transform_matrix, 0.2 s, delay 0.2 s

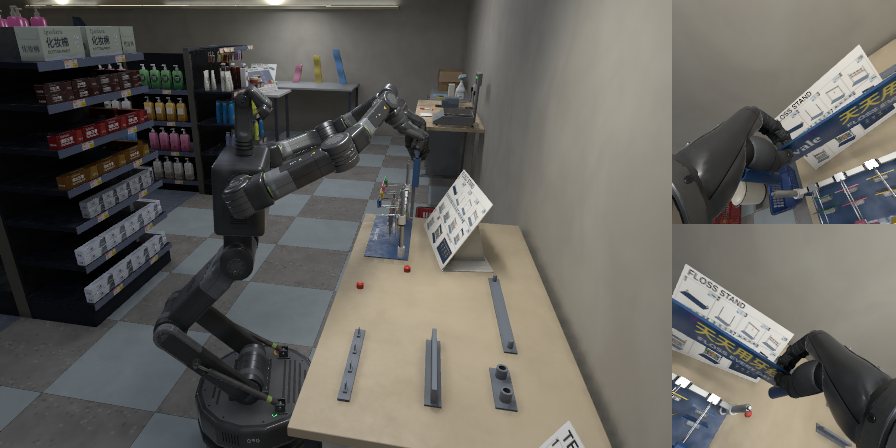R 611 21 396, 9 -2 -100, 97 -20 9, 0, tips 15 39 124, 23 53 125, 7 53 125, -10 43 56, -22 42 51. L 659 251 394, 9 -2 -100, -97 21 -9, 0, tips 15 -39 124, 23 -53 125, 6 -53 125, -10 -43 56, -22 -42 51. Base. Camera 217 -1538 827, 6 91 -40, 100 -7 1
right matrix: 0.206 0.975 0.087 0.611 0.979 -0.204 -0.025 0.021 -0.007 0.090 -0.996 0.396; gripper: 0.000; thumb: 0.015 0.039 0.124; index: 0.023 0.053 0.125; middle: 0.007 0.053 0.125; ring: -0.010 0.043 0.056; little: -0.022 0.042 0.051
left matrix: -0.210 -0.974 0.089 0.659 -0.978 0.209 -0.023 0.251 0.004 -0.092 -0.996 0.394; gripper: 0.000; thumb: 0.015 -0.039 0.124; index: 0.023 -0.053 0.125; middle: 0.006 -0.053 0.125; ring: -0.010 -0.043 0.056; little: -0.022 -0.042 0.051
base: 0.000 0.000 0.000

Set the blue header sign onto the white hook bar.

right matrix: 0.206 0.975 0.083 0.615 0.979 -0.205 -0.018 0.015 0.000 0.084 -0.996 0.394; thumb: 0.017 0.051 0.119; index: 0.021 0.046 0.122; middle: 0.006 0.048 0.122; ring: -0.011 0.043 0.056
left matrix: -0.210 -0.974 0.085 0.663 -0.978 0.210 -0.015 0.246 -0.003 -0.086 -0.996 0.394; thumb: 0.015 -0.052 0.120; index: 0.022 -0.048 0.122; middle: 0.006 -0.046 0.122; ring: -0.011 -0.042 0.056
base: 0.001 -0.002 -0.002
